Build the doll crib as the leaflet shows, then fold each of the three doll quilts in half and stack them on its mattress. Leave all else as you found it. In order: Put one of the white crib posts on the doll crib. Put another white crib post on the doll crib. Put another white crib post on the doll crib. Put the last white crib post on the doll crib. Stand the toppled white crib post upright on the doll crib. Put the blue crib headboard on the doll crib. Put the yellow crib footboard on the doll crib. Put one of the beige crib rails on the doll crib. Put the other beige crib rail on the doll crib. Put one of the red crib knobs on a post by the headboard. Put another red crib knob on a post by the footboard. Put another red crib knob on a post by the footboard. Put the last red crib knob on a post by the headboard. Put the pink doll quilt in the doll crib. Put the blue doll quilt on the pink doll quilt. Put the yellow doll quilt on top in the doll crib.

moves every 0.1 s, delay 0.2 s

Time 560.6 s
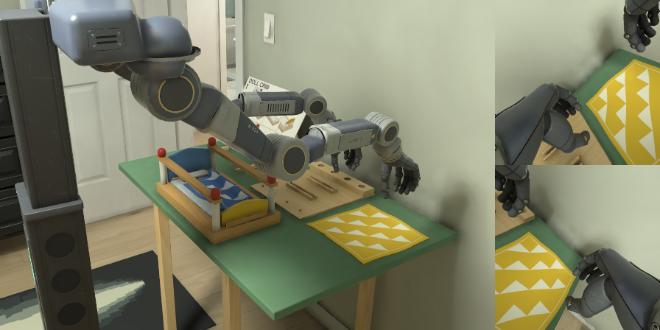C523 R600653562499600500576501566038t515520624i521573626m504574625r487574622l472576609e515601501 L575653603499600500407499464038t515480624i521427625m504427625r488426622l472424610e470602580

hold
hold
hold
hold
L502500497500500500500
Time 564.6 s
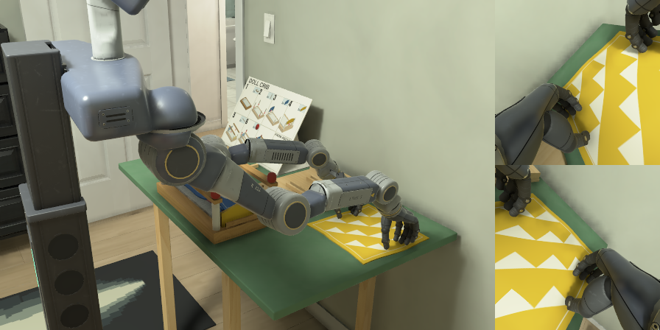C523 R600689560500600500576500565038t515520624i521573626m504574625r487574622l472576609e517632498 L576689601500600500406500465039t515480624i521427625m504427625r488426622l472424610e474631578

hold
L498499499
R499499499
hold
L499499499
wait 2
R498500499 L498500500
R498501499 L498502500
R498501499 L498503500
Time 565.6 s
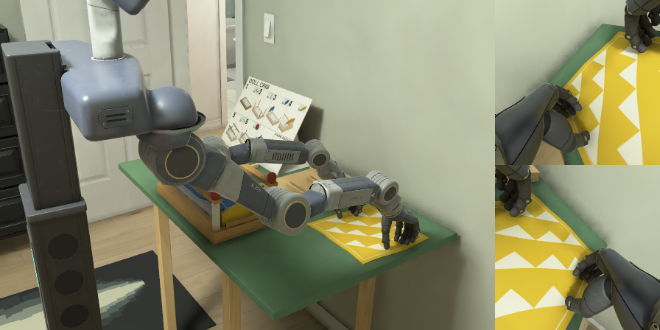C523 R600690560500600500576500565038t515520624i521573626m504574625r487574622l472576609e517631498 L576690601500600500406500465039t515480624i521427625m504427625r488426622l472424610e474631578

R499501500 L498502500
R499501500 L498502500
R498502499 L498503500m500499500
L498504500
R498503499
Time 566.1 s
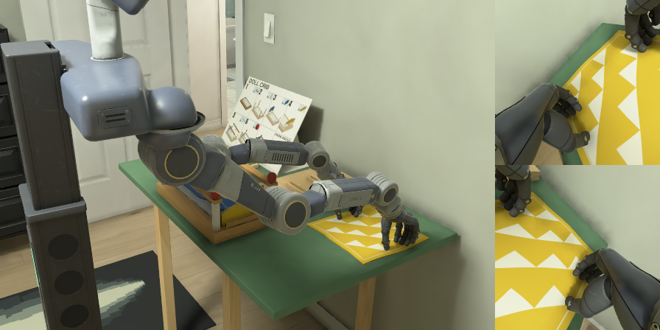C523 R600690560500600500576500565038t515520624i521573626m504573625r487574622l472576609e517631498 L576691601500600500406500465039t515480624i521427625m504427625r488426622l472424610e474631578

Li500499501
R499504500i500501500 L498505500
Lm499498501
R498504499t501500500 Li501498500m500499500
Li501497500
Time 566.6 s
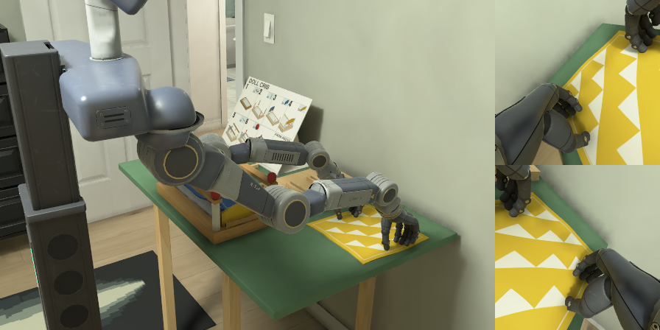C523 R600690560500600500576500565038t515520624i521573625m504573625r487574622l472576609e518631498 L576691601501600500406501465039t515481624i521428625m504427625r488426622l472424610e475630578

hold
Lm500500501
Lt500498501i500497501
Ri500502500
Rt501505500i500496500m500496500r500495500l500496500 Lt500494500i500504500m500505500r500506500l500507500
R498505499500500501500 Lt500493500i500506500l500509500
Ri500495500m500495500r500495500l500496500 Li500507500m500506500r500506500l500504499
R498505499t501501500i500494500m500495500r500495500l500495500 Lt500497499i500507500m500505500r500504500l500503499
Rm500495500 Lt501490498i500505499m500501500r500505500l500504500
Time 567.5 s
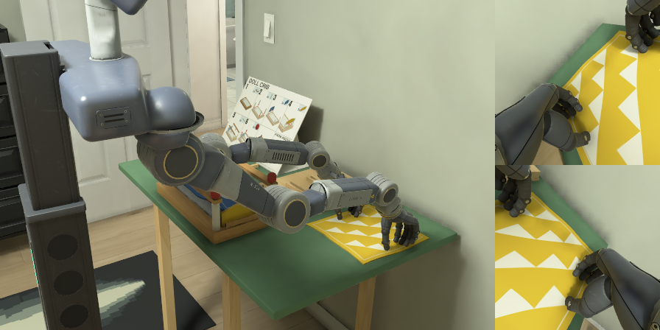C523 R600690560500600500576500565037t515520625i521572626m504572625r487570622l472573609e518631499 L576690601500600500406500465037t515480625i521429626m504429625r488431622l472430610e475630578

Rt500503500i500498500m500499500r500496500l500495500 L497506499499500501500t501481496i499510498m500503499r500505500l500505500
Rt501513498i500494498m500498499 Lt502476493i499513496m500505498
Rt502522495i500490497m500496498r500498500l500497500 Lt502480494i499514496m500505498
Rt503527493i500486496m500495498 Lt501489497i500512497m500504499r500502500l500502500
R499500500r500499500 L499500500500500500500t498516506i501497502m500497502r500497500l500497500
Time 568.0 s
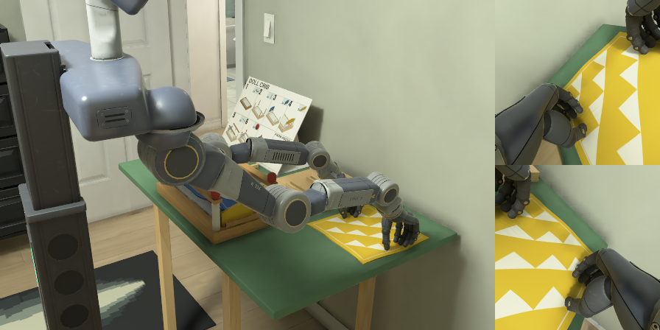C523 R600690560500600500576500565034t515519625i521570626m504567625r487564622l472566610e518631499 L577691601501600500407501465013t516462621i521434625m504436624r488438622l472436609e475630578

Rt501514496i500495499m500496500r500498500l500498500 Li501494502
R499498500i500496500m500496500r500497500l500497500 Lt499515504i501491502
Rt500506498i499495499m500496499r500496500l500496500 Lt500507501m500496501
Rt500507498i499493499m500496500r500496500l500496500 Lt500507501i500494501
Rt500506498r500496500l501496500 Lt500506501
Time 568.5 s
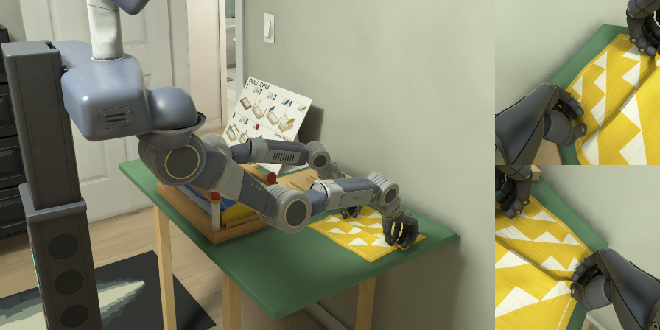C523 R600691560499600500576501565001t517543620i521558623m504560623r487561622l472563610e518631499 L577691601501600500407501464015t515466624i521437625m504437625r488435622l472433609e475630578

Rt500501500i500496499 Lm499498501
Rt500500501i500497499m500499500r500497500l500497500 Li500498501
Rt499497502i500498500m500500501
Rt499495502i500499500
Ri500500501r500498500l500498500 L498503500t499503500i500499500
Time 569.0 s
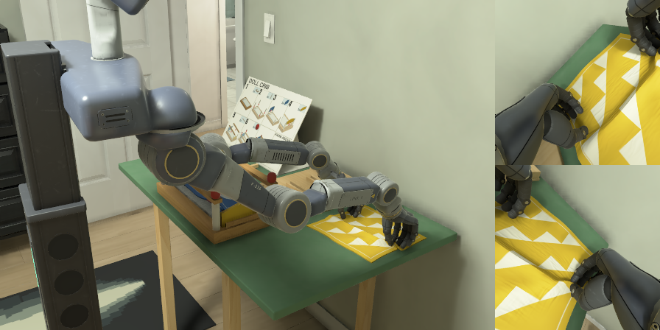C523 R600691560500600500576500565000t516542621i521557624m504557624r487556622l473558610e518631499 L577690601501600500407501465023t515471624i521433626m504434625r488435622l472433609e475630578

Rt500497501 L498503500500500501500t499502500i499500500
Rt500497501 Lm500499500
Rt500493502i500507501m500506501r500509500l500506500
Rt500492501i501511500m500508500r501510500l500511500 Lm501500500
Ri501511501m500508501r501507499 L499499500500500500500t500500501i501500500
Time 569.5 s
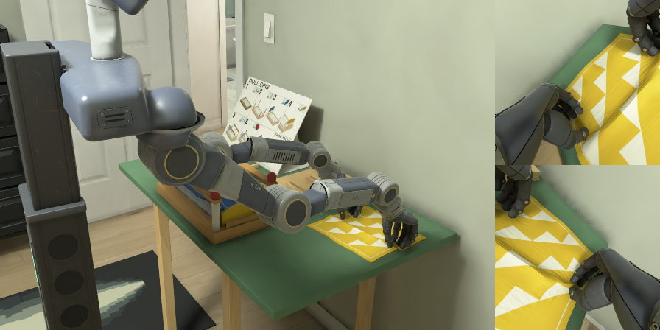C523 R600691560500600500576500565005t515537623i521556625m504557625r487553622l472555610e518631499 L577690601501600500406501465024t515473624i521434626m503435625r488435622l472433609e475629578

Rt499495500i501508500m500506500r500505500l500506500 Lt500499500
Rt499496501m500503501l500503500
Li500501500
Ri500501501r500501500 Lt500498500m500501500
Ri499498500 Lt500501500i500499500m500499500r500497500l501498500
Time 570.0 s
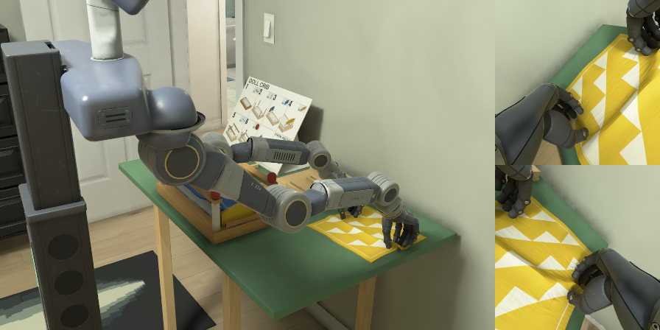C523 R600690560500600500576500565022t515529624i522567625m504566625r488564622l472567610e518631498 L577690601501600500406501465024t515473625i521434626m504434625r488435622l472433609e476629578

Ri499497500 L498500500t500509500i500489499m500490500r500489500l501489500
Rt500498500i500496500 L498501500t500511499i500488499
Ri500497500 L498502500t500512500i500492500l500493500
L498502499t500510500i500498500m500496500
L498503499i500501500
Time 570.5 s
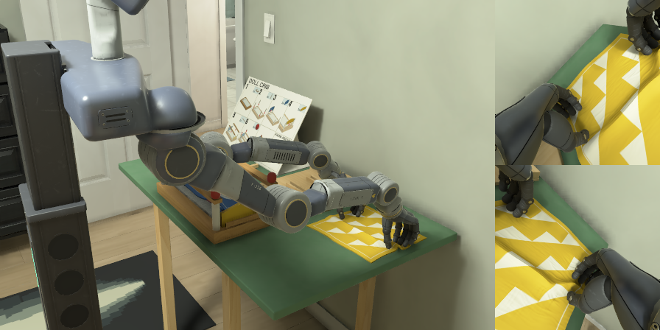C523 R600690560500600500576500565022t515528624i521566626m504565625r488565622l472567610e518631499 L577691601501600500406501465038t515479624i521424625m504427625r488425622l473423609e476629578

Rm500500501 Lm499497500
Rt501500500i500498499 Lt501506500
L497504499
Rt500501500i500499500 L498504499m500498501
Ri500501501m500500499 Lt501497500i500501500m500500501r500505500l500505500
Rt500501500 Lt501489500i500504500m500502500
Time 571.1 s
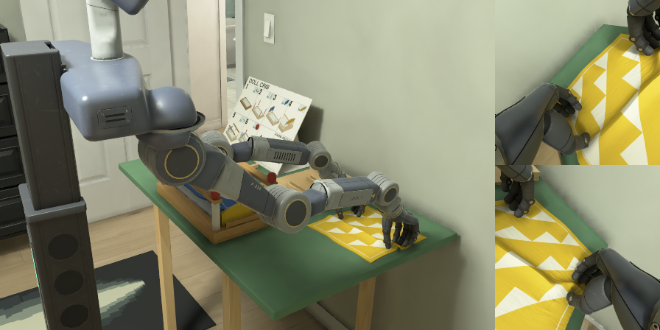C523 R600690560500600500576500565022t515527624i521564625m504565626r488565622l472567610e518631499 L578691601501600500406501465044t515483623i521425625m504424625r488424622l473422609e476628578

L498504499t501483498i500507499m500503499
L498504500
Lt501488499i500503500m501503500r500502500l500502500
Ri500499499 L499503501t501494500i500500501r500503500l500503500
L499502500t501497500i500499501r500503500l500503500
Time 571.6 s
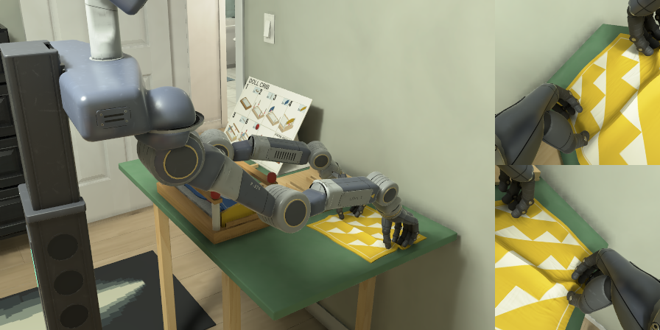C523 R600690560500600500576500565022t515529624i521565626m504565625r488565622l472567610e518630499 L578691601500600500406500465034t514478624i521432624m504427624r488429622l473427609e477627578

Lt500498500m500502501r500503500l500503500
Rt500501500 Lr500503500l500503500
Lt500498500
Ll500502500
L499499500t500498500r500501500
L497498499r500500499l500499500
L496497499t500501500i500498500m500499500r500496500l500496500
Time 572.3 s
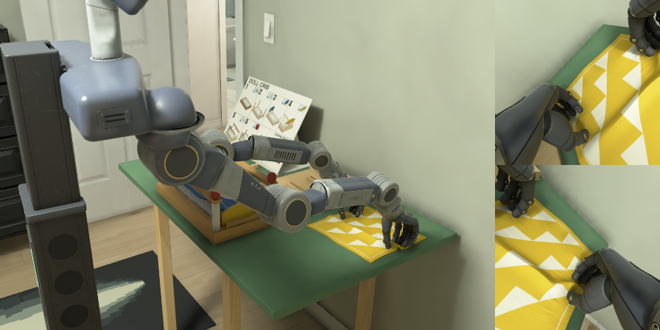C523 R600690560499600500576501565021t515529624i521564625m504565625r488565622l472567610e518630499 L578690601501600500406501465031t515476624i521432625m504429625r488435622l472433609e477627578

L495494498t500503500i500497500r500493500l500493500
L495491498t500503500l500494500
L494493497
L491497497
L492502497r500499500
